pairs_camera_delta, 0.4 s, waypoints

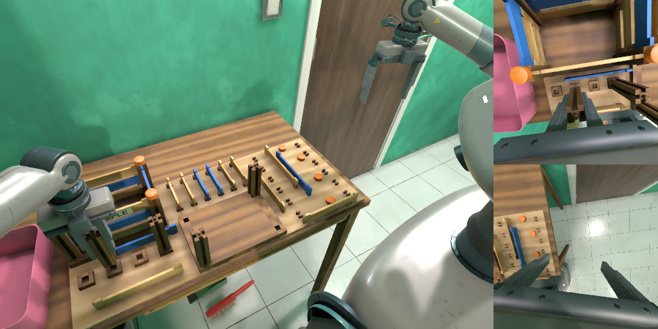R 432 -216 899, -1 74 68, 98 -12 15, 128. L -338 197 666, -1 73 68, 89 -30 34, 30. Camera 713, 1 -73 -68

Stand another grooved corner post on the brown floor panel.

R: position x=+0 y=+0 z=+0 | L: position x=+88 y=-148 z=-29 rotation rx=+0.0 ry=+0.0 rz=+0.1 grip=-30
